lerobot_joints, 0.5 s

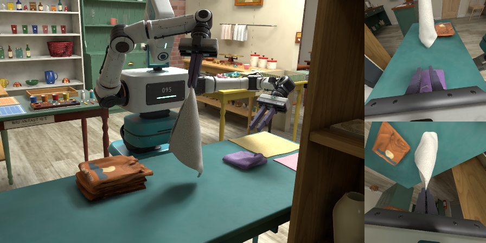R joints 143 5 -110 67 -78 108 -85, 521 -136 1152, 43 -48 -76, 75 66 0, 3. L joints 91 69 -83 93 -42 69 -63, 493 213 937, 13 -81 -58, -99 -16 0, 24. Torso joints 211. Base. Camera 1396 -782 1350, -79 55 -29, 57 82 2
{"right_j1.pos": 142.7, "right_j2.pos": 5.3, "right_j3.pos": -109.5, "right_j4.pos": 67.1, "right_j5.pos": -78.1, "right_j6.pos": 108.4, "right_j7.pos": -84.7, "right_grip.pos": 2, "left_j1.pos": 91.5, "left_j2.pos": 68.8, "left_j3.pos": -82.8, "left_j4.pos": 92.5, "left_j5.pos": -41.9, "left_j6.pos": 69.3, "left_j7.pos": -62.6, "left_grip.pos": 19, "t1.pos": 210.9, "forward.pos": 0.0, "left.pos": 0.0, "turn_left.pos": 0.0}

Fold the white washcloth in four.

{"right_j1.pos": 145.4, "right_j2.pos": 5.9, "right_j3.pos": -112.6, "right_j4.pos": 66.8, "right_j5.pos": -71.7, "right_j6.pos": 105.9, "right_j7.pos": -66.7, "right_grip.pos": 0, "left_j1.pos": 90.0, "left_j2.pos": 68.3, "left_j3.pos": -82.4, "left_j4.pos": 91.7, "left_j5.pos": -39.7, "left_j6.pos": 68.8, "left_j7.pos": -65.1, "left_grip.pos": 19, "t1.pos": 211.4, "forward.pos": 0.1, "left.pos": -0.1, "turn_left.pos": 0.0}
